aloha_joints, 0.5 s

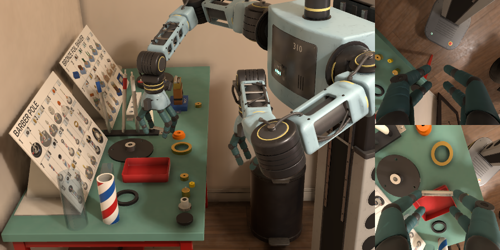R joints 97 81 -115 122 81 -75 -86, 372 -332 126, -2 -2 -100, -62 79 0, 56, tips 18 -36 131, 19 36 131, -19 32 131, -19 -33 131. L joints 75 17 -94 131 74 -93 50, 234 -1 158, 0 0 -100, -44 90 0, 22, tips 19 19 131, 19 -20 131, -19 -19 131, -19 19 131. Torso joints 712. Base. Camera 822 1059 906, -32 -82 -47, -92 39 -5
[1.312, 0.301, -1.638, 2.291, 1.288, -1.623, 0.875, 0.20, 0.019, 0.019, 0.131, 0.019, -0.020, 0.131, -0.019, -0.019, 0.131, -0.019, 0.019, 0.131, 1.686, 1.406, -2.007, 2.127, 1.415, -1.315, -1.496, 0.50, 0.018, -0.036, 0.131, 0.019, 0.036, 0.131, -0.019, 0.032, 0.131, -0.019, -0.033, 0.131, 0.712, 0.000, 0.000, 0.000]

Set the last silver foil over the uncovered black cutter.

[1.313, 0.302, -1.637, 2.291, 1.290, -1.624, 0.874, 0.20, 0.019, 0.020, 0.131, 0.019, -0.020, 0.131, -0.019, -0.019, 0.131, -0.019, 0.019, 0.131, 1.691, 1.864, -1.954, 2.103, 1.400, -1.398, -1.599, 0.37, 0.018, -0.034, 0.131, 0.019, 0.032, 0.131, -0.019, 0.032, 0.131, -0.019, -0.033, 0.131, 0.712, 0.000, 0.000, 0.000]
